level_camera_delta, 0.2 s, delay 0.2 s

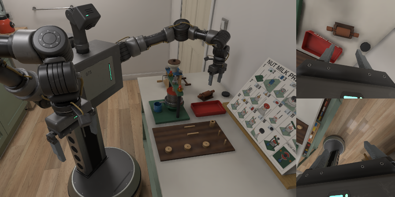R -207 424 402, 0 100 0, -53 0 -85, 110. L 410 636 1105, -1 100 -1, 87 1 50, 67. Base. Camera 768, -1 56 83, 100 2 0

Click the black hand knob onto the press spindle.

R500500500 L541529516492423489499 B500500500
